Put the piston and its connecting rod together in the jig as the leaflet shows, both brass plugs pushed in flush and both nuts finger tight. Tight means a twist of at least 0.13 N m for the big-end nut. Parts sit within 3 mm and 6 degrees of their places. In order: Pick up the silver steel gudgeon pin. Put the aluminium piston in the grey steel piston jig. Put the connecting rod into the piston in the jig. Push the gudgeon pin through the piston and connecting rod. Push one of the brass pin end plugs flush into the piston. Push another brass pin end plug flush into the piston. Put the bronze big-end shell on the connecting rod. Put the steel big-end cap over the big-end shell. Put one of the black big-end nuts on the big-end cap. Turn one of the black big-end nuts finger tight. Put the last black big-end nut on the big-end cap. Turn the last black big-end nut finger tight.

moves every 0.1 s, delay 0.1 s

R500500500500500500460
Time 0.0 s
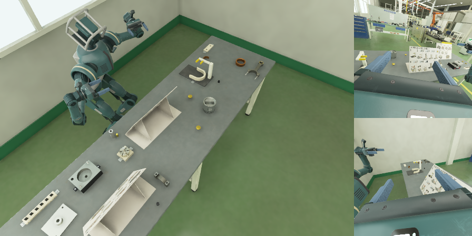C553 R385752506578507562562486423110e325819489 L430748635551507415414502449110e409805725

R493498500498500503460
R482496500495501508460
R473496499493503511460
R470500497492504514463
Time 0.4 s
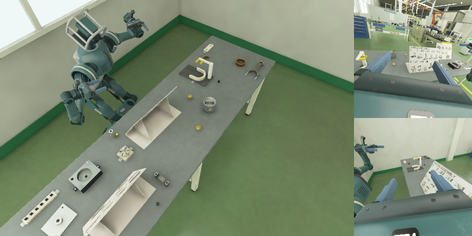C553 R380751506578516560562487423085e322816488 L430748635551507415414502449110e409805725

R471506496492505515500
R474511494491507515500
R478516492492509515500
R481520491493509515500
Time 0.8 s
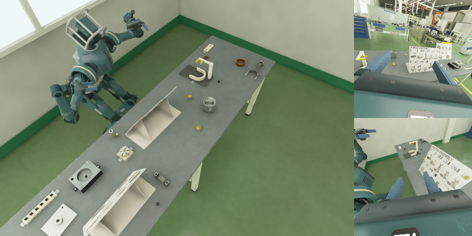C553 R367755504577542548556492418052e315806485 L430748635551507414414502449110e409805725

R485523490494510513500e486499502
R489523490495510512500e476500504
R491523490495510511500e470500506
R493525488495511511500e471502507
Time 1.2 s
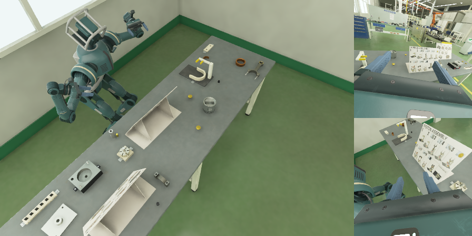C553 R362764500574557535546495411052e310806486 L430748635551507414414502449110e409805725

R495528486496513511500e474504508
R498531484497515511500e480507508
R501533484498515510500e482509509
R504535483498516509500e481510511
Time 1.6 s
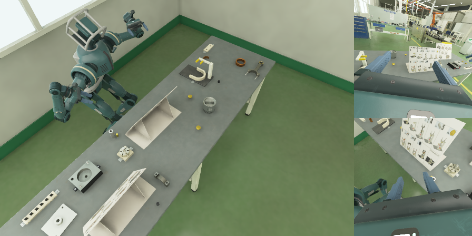C553 R361776494570569518529496404052e299808490 L430748635551507414414502449110e409805725

R507537482499516509500e476508513
R509539481500516508500e472505515
R511542480500517507500e474505515
R513545480501517506500e481507513
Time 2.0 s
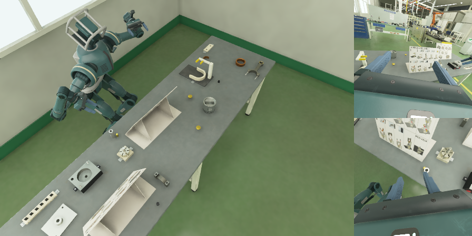C553 R364794485562579500503497400052e287812497 L430748635551507414414502449110e409805725

R515547480501517505500
R516547481501516503500
R516544483502515502500
R513535487502512502500e498507504
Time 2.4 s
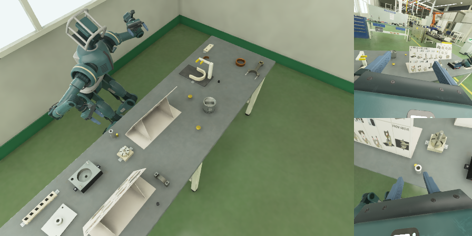C553 R370812478556582489482499402052e283814500 L430748635551508414414502449110e409805725

R510525491501508501500
R505512496
R501504499
hold
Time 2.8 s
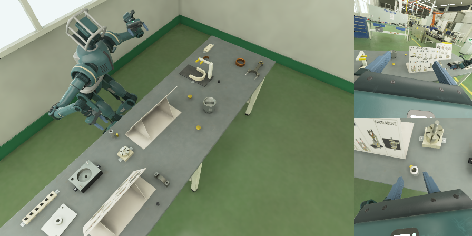C553 R373821475554583485473500404052e283816502 L430748635551507415414502449110e409805725

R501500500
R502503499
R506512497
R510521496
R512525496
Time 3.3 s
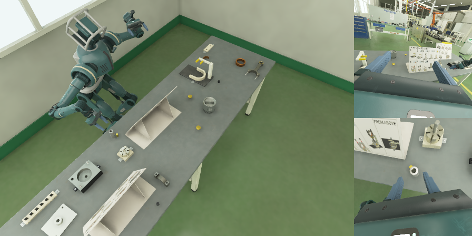C553 R374823474554583485473500404052e283817502 L430748635551507414414502449110e409805725

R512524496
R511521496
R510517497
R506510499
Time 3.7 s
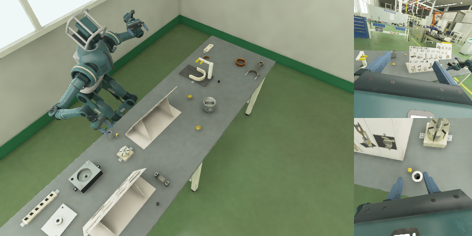C553 R379833472554583485473500404052e283817502 L430748635551507414414502449110e409805725

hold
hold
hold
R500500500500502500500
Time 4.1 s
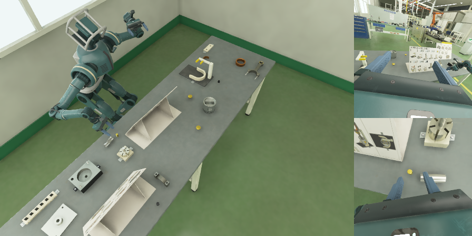C553 R380836472554583485473500404052e284817501 L430748635551507414414502449110e409805725

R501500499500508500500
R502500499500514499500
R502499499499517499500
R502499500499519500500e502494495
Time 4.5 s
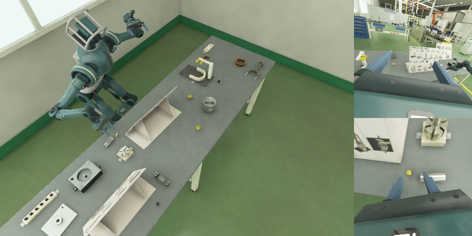C553 R381836472552583477460500408052e284817501 L430748635551507414414502449110e409805725

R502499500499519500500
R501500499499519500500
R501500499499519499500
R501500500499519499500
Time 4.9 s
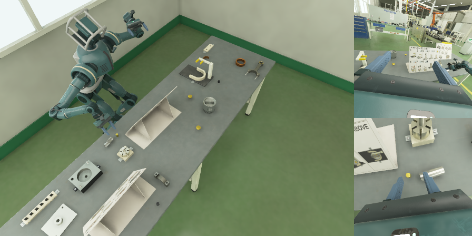C553 R381835471544582464439499421052e286814498 L430748635551507415414502449110e409805725

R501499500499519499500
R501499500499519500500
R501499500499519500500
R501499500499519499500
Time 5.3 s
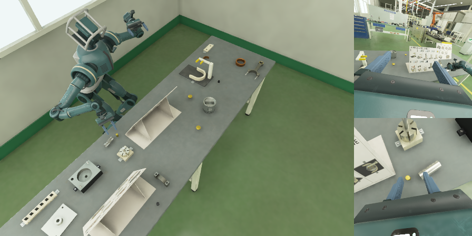C553 R382835471531581450417498444052e293808493 L430748635551507415414502449110e409805725

R501500500499519499500e519477487
R501500500500519500500
R501500501500519500500
R501499502499519499500
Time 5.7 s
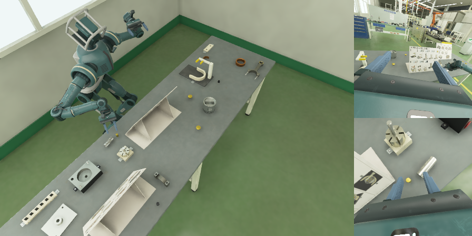C553 R382835471517580443405498469052e301798487 L430748635551507415414502449110e409805725

R500499502499519499500
R500500502500519500500
R500500502500519500500
R501500502499519499500
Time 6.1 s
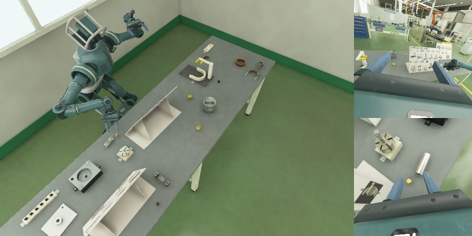C553 R382835472503579439400498493052e308789484 L430748635551507415414502449110e409805725

R500500502499519499500
R500500502499519500500
R500500503500519500500
R501499503500518500500e526478504
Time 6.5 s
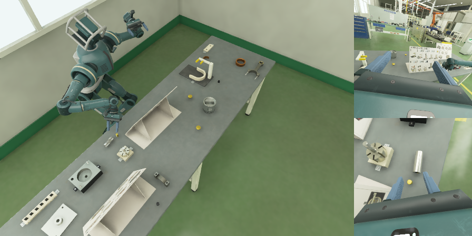C553 R382835473484578440403499525052e322775483 L430748635551507415414502449110e409805725

R501499503499517499500e523477505
R501499503499515499500
R500500502500510500500e512488504
hold
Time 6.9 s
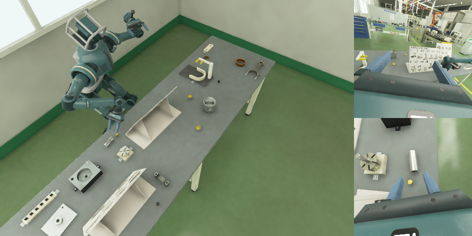C553 R382834474470578444412500547052e330768485 L430748635551507415414502449110e409805725

hold
hold
R496511492
R492521485
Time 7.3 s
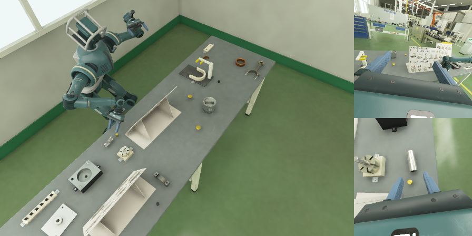C553 R382835474469578445413500548052e330768485 L430748635551507414414502449110e409805725

R490525482
R492523484
R493522486
R494519488
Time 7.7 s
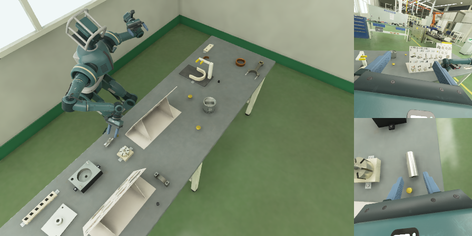C553 R379844467469578445413500549052e328772484 L430748635551507414414502449110e409805725

R496511493
hold
hold
hold
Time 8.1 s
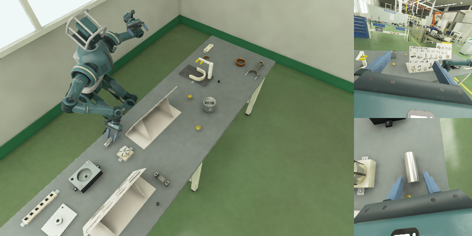C553 R377849464469578445412500548052e327774484 L430748635551507414414502449110e409805725

R500501500
R499502499500501500467
hold
R500500500
hold
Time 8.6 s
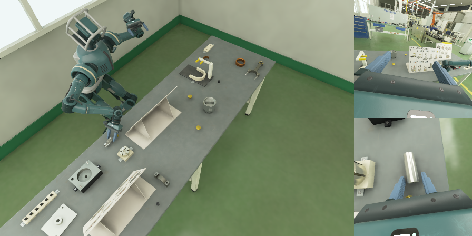C553 R376849464469578445413500549034e327774484 L430748635551507414414502449110e409805725

hold
hold
R500498500
R500488500
R500477500
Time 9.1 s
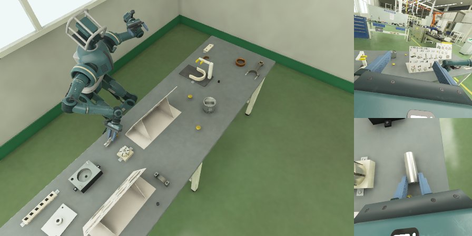C553 R377849464469578446413499549029e326774484 L430748634551508415414502449110e409805725

R500473500
R500474500
R500484500
hold
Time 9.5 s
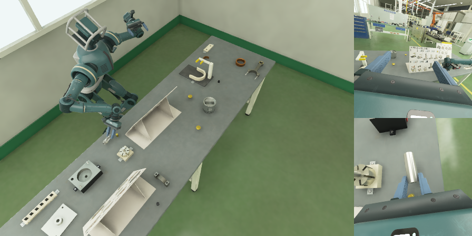C553 R377838464469578446413500549029e322773484 L430748634551507414414502449110e409805725

R500499500
hold
hold
B502503494
B505508483
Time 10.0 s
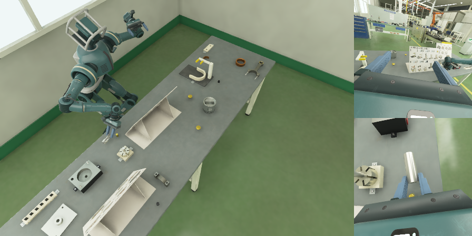C553 R377838464469578446413500549029e323773484 L430748634551508414414502449110e409805725

B509514469
B513519457
B516524447
B519528439
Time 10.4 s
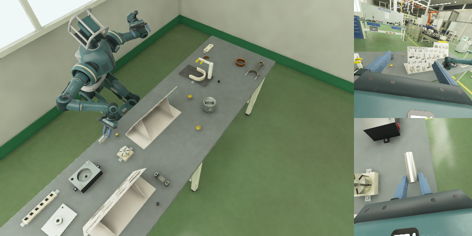C553 R369838465465578448417500556029e316773489 L436748630544507411410502456110e422805722

B521532431
B523533425
B524534422
B525535421
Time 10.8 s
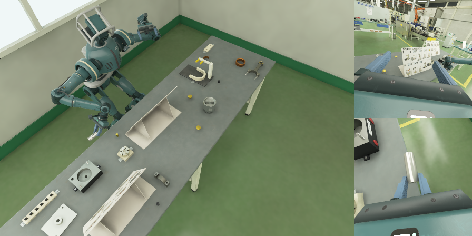C553 R350838470455578456430500571029e303773503 L448748619526507404403502474110e453805711

B524534423
B523533426
B521530432
B519527439
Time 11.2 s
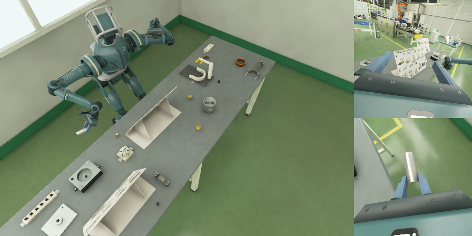C553 R328838481446578469450500587029e290773527 L461748600500508400400502500110e491805686

B516523448
B512519458
B508514470
B505508483
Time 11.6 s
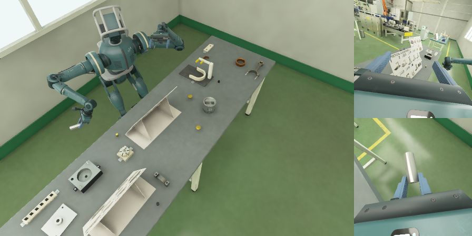C553 R317838489442578477463500593029e287773540 L465749588486508401401502514110e507805671

hold
hold
hold
hold
